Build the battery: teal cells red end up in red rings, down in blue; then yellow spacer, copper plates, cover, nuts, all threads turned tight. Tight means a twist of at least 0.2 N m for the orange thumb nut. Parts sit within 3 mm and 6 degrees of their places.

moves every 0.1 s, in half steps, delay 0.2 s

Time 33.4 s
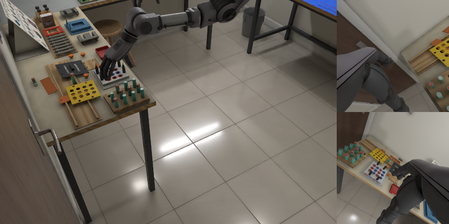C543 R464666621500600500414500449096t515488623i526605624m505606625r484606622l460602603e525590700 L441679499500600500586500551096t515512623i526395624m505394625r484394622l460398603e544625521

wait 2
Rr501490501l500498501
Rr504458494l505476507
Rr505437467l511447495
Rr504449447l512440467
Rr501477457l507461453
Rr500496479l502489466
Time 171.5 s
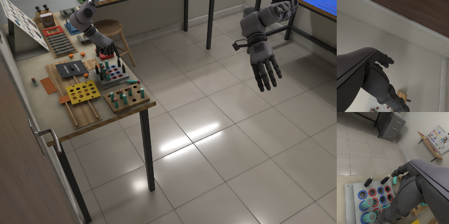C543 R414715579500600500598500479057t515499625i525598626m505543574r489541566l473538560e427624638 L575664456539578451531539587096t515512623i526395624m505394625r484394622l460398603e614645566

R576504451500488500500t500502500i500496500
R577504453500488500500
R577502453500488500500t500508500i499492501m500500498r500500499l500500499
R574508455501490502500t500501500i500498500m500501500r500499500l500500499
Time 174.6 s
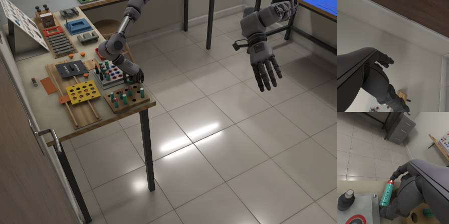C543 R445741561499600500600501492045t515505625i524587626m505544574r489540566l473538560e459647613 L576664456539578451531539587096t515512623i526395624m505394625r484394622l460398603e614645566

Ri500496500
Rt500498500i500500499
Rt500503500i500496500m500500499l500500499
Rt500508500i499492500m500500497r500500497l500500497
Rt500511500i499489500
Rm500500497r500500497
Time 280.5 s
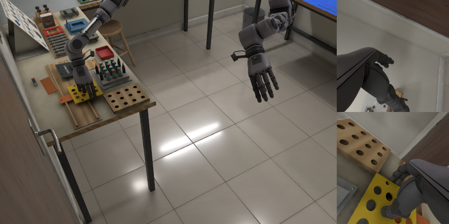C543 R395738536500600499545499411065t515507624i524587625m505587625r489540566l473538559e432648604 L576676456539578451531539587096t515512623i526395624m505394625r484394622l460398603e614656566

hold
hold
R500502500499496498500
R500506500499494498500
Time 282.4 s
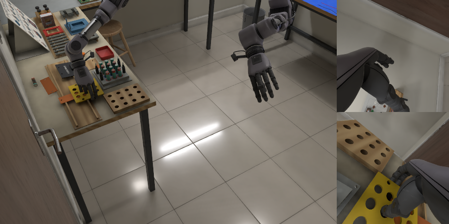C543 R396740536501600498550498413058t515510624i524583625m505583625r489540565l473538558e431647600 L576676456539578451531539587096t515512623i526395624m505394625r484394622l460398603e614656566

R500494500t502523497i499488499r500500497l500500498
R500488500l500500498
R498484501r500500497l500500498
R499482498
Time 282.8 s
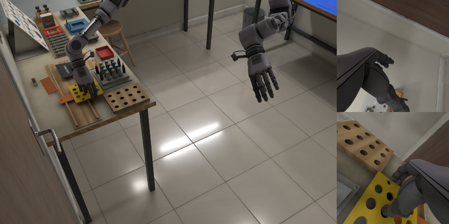C543 R396738536501600498550498413057t514511624i524582625m505582625r489540561l473538555e431647602 L576676456539578451531539587096t515512623i526395624m505394625r484394622l460398603e614656566

R499488498r500501497l500501498
hold
hold
R500486500r500501498l500501498
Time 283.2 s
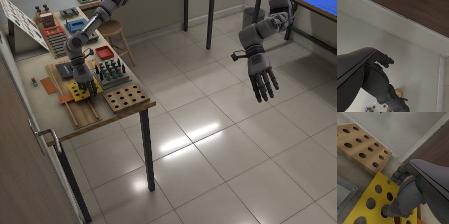C543 R396736536501600498550498413057t514511624i524582625m505582625r488541558l473538553e431647604 L576676456539578451531539587096t515512623i526395624m505394625r484394622l460398603e614656566

R500470500
R498450501
R498430501
R498420501
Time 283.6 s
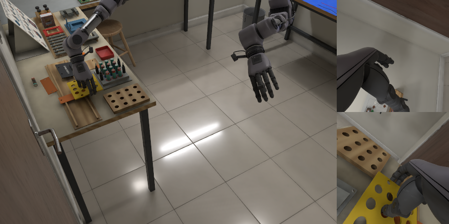C543 R396730536500600498550498413057t515511624i524582625m505582625r488542556l472539551e429646609 L576676456539578451531539587096t515512623i526395624m505394625r484394622l460398603e614656566

R500420500
R502440499
R502464499
R500484500
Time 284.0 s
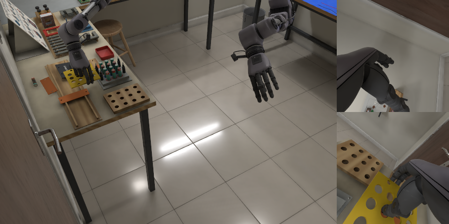C543 R395714536500600498550498413057t515511624i524582625m505582625r488542556l472539551e424640620 L575676456539578451531539587096t515512623i526395624m505394625r484394622l460398603e614656566

R500494500
hold
hold
B500499500
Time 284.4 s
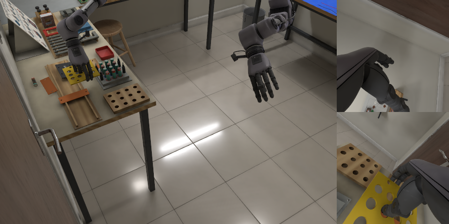C543 R396711536501600497550497413057t515511624i524582625m505582625r488542556l472539551e423639621 L576676456539578451531539587096t515512623i526395624m505394625r484394622l460398603e614656566

B504492500
Rt503523497r500501500l500501500 B512479500
B519467500
B524458501
B526454501
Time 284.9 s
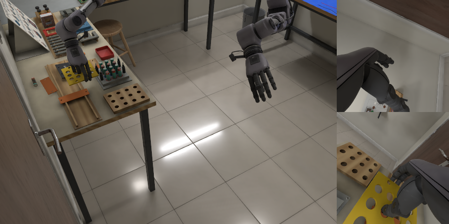C543 R390712535501600497550497413057t515511624i524582625m505582625r488543556l472540551e414639619 L570676455539578451531539587096t515512623i526395624m505394625r484394622l460398603e606656565

B525456501
R500500500 B520465500
B512478500
hold
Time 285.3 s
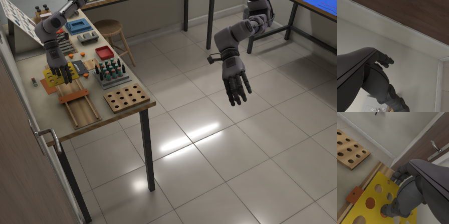C543 R370711531501600497550498414057t515511624i524582625m505582625r488543556l472540551e397639616 L550676451539578451531539587096t515512623i526395624m505394625r484394622l460398603e589656562

hold
hold
hold
hold
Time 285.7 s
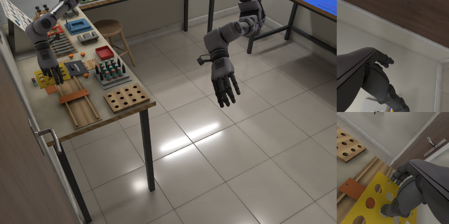C543 R364712529501600498550497414057t516511624i524582625m505582625r488543556l472540551e391639614 L544676450540578451531539587096t515512623i526395624m505394625r484394622l460398603e582656561

hold
R506500508500508500500
R513500520500516500500
R527502540501530502500
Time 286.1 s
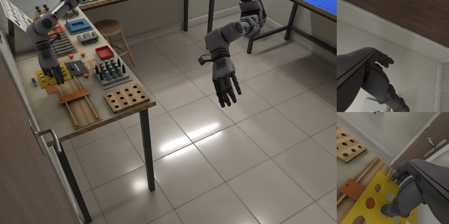C543 R364711529501600497550497413057t516511624i524582625m505582625r488543556l472540551e391639616 L544676450539578451531539587096t515512623i526395624m505394625r484394622l460398603e583656561

R540502555501544502500
R552502571501556502500
R560500578498562501500
R565498581498566501500
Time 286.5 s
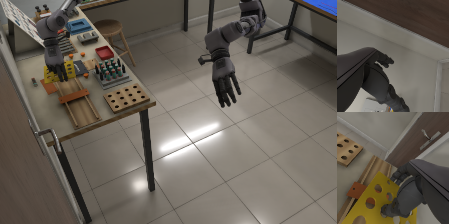C543 R371712539499600499525499403057t516511624i524582625m505582625r488543556l472540551e395634635 L544676450539578451531539587096t515512623i526395624m505394625r484394622l460398603e583656560

R565498581500568500500
R562500581500568500500
R563502585501570502500
R562502586501572502500
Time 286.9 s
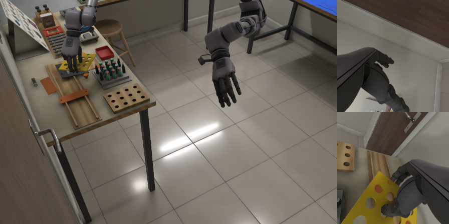C543 R383711555498600499482499402057t516511624i524582625m505582625r488543556l472540551e408632651 L544676450539578451531539587096t515512623i526395624m505394625r484394622l460398603e583656560

R558504579501570502500
R544518562501562502500
R532534543501556502500
R515536521503542500500
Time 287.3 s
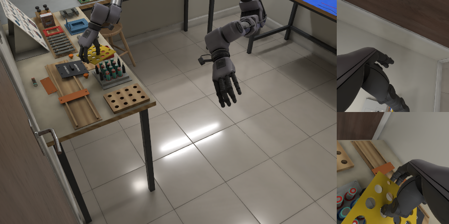C543 R396711573497600500435498424057t516511624i524582625m505582625r488543556l472540551e436632663 L544676450539578451531539587096t515512623i526395624m505394625r484394622l460398603e583656561

R505530506502526499500
R498518501500512500500t501523497
hold
hold
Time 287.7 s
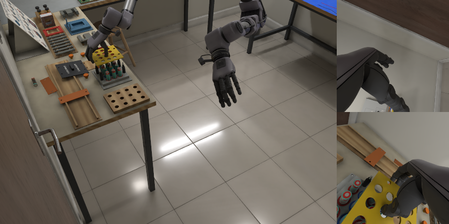C543 R401718579497600502414499448057t516511624i524582625m505582625r488543556l472540551e452637659 L544675450540578451531539587096t515512623i526395624m505394625r484394622l460398603e583656561

hold
R507500490502498499500
R513500478
R520502463502498499500
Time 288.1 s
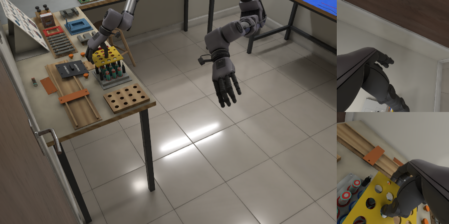C543 R401719579497600502413498450057t515511624i524582625m505582625r488543556l472540551e453637658 L544676450539578451531539587096t515512623i526395624m505394625r484394622l460398603e583656561

R523504458
R521512465499498498500
R515520479
R507518492
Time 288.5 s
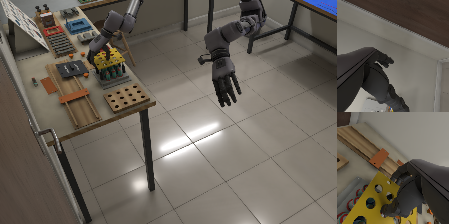C543 R405720572498600503414499449057t515511624i524582625m505582625r488543556l472540551e459642652 L544676450539578451531539587096t515512623i526395624m505394625r484394622l460398603e582656561

R504514499
R501510502
R501508502
R501504502
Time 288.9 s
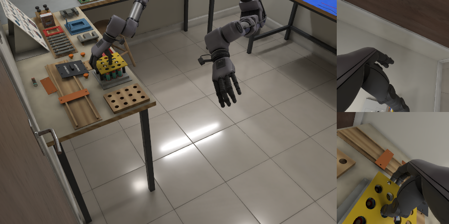C543 R407723569498600502414500448057t515511624i524582625m505582625r488543556l472540551e462644648 L544676450539578451531539587096t515512623i526395624m505394625r484394622l460398603e582656561

hold
hold
Rt501518498i500491499m500491498
Rt500506500i500497500m500497500
Rt500499500i500501500m500501500
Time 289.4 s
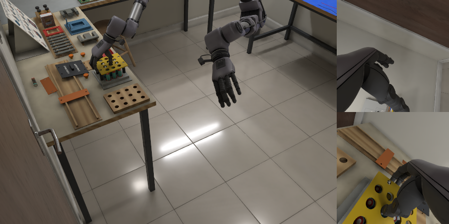C543 R407724569498600502414500448057t515511624i524582625m505582625r488543556l472540551e462644648 L544676450539578451531539587096t515512623i526395624m505394625r484394622l460398603e583656561

hold
Rt500499500i500501500m500501500
Rt500499500i500501500
Rt500497500i500502500m500502500
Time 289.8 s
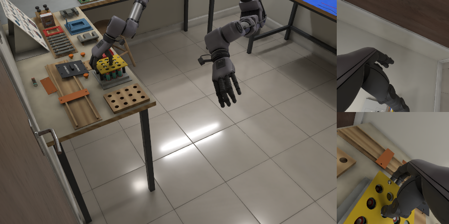C543 R407724569499600502414500448060t515509624i524584625m505584626r488543556l472540551e462644648 L544676450539578451531539587096t515512623i526395624m505394625r484394622l460398603e583656561

Ri500502500m500502500
Ri500501500
R498498501t500498500
R497492500502500499500
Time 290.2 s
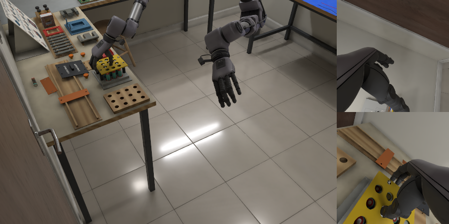C543 R407724569499600502414500448064t515507624i524586625m505586626r488543556l472540551e462644648 L544676450539578451531539587096t515512623i526395624m505394625r484394622l460398603e583656561

R493488498506500491500r500499502l500499502
R492490496509502481500t500501500r500499505l501498505
R493494498509502478500r500499505l501498506
R494496499507502480500r500499505l500499505
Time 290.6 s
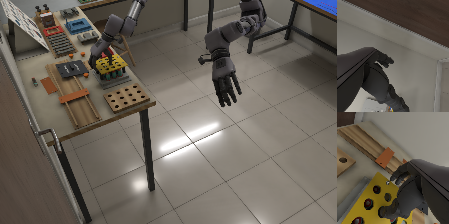C543 R406722569506600506414508449066t515506624i524586625m505586626r488542558l473539553e458645648 L544676450539578451531539587096t515512623i526395624m505394625r484394622l460398603e583656561

Rt500501500r500499505l500499504
Rr500499504
Rr500499503
hold
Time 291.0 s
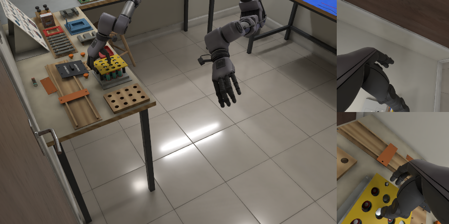C543 R406722569515599509415517450064t515507624i524586625m505586626r489541564l473537559e453646648 L544676450539578451531539587096t515512623i526395624m505394625r484394622l460398603e583656561

R500500500
hold
R497502500504500495500t500504500i500496500m500496500
R490502497508500487500t500507500i499493500m500493500
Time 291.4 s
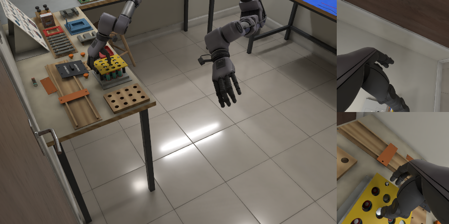C543 R406722569515599509415517450064t515507624i524586625m505586626r489540566l473537559e453646648 L544676450539578451531539587096t515512623i526395624m505394625r484394622l460398603e583656561

R484502495512500479500t500510500i499490500m500490500
R478504494517500472500t500511500i499489500m500489500
R475506493519500469500t500511500i499489500m500489500
R478506494519500469500t500510500i499489500m500489500
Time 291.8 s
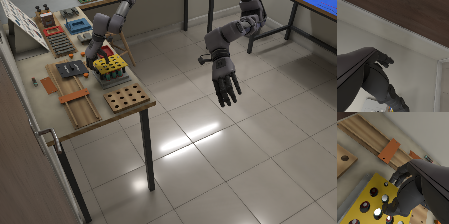C543 R403723569529594517419534452045t515517624i523576625m505576626r489540566l473537559e441648645 L544676450539578451531539587096t515512623i526395624m505394625r484394622l460398603e583656561

R479506495521500467500t500510500i500495500m500494500
R482506496521500467500t500503500i500495500m500494500
R483506498519500466500t500503500i500497500
R487508500518500467500m500498499
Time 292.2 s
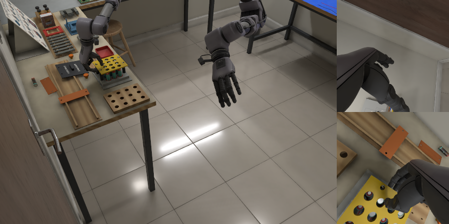C543 R400724568551581530430559460024t515528624i522566625m505566626r489540566l473537559e424649637 L544676450539578451531539587096t515512623i526395624m505394625r484394622l460398603e583656561

R489508498519500469500t501510498i500495499m500495498r500500499l500501499
R490508497519500469500t500502500i500499500m500500499r500500501l500501500
R493508498519500469500t501504499i500498499m500498499r500499500
R496508501521500467500t500497501i500502500m500502501r500500501l500500501
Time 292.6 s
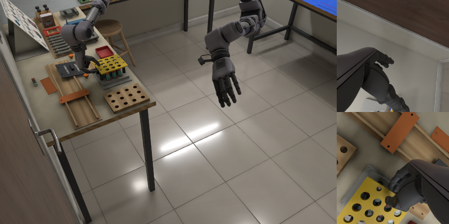C543 R398725568567563539445577468015t515532624i522562625m505562624r489540565l473538559e415649630 L544676450539578451531539587096t515512623i526395624m505394625r484394622l460398603e583656561

R498508501519500469500
R500508500519500469500
R503508500517498470500
R503506500514498475500
